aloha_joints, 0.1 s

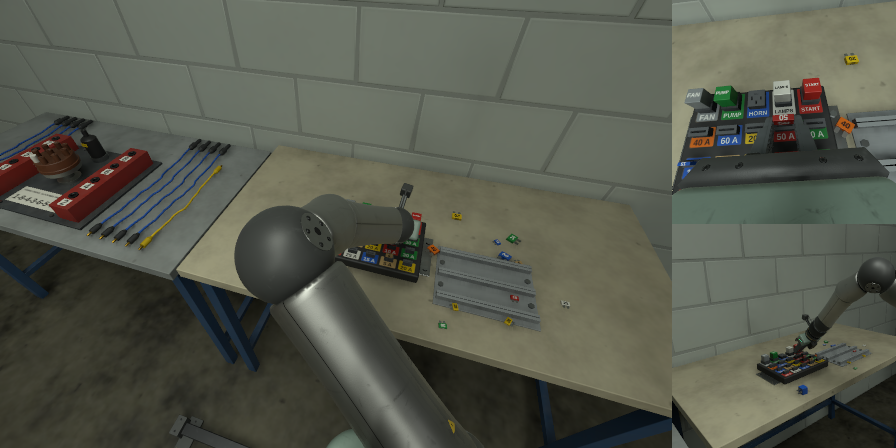R joints -69 52 -60 115 120 20 103, 623 180 79, 70 0 -71, -1 -100 0, 28. Torso joints 519. Base. Camera 10 173 688, 67 20 -71, 28 -96 0
[-1.197, 0.910, -1.050, 2.003, 2.100, 0.350, 1.801, 0.25, 0.519, 0.000, 0.000, 0.000]

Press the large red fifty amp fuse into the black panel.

[-1.200, 0.917, -1.050, 2.005, 2.112, 0.346, 1.803, 0.01, 0.519, 0.000, 0.000, 0.000]
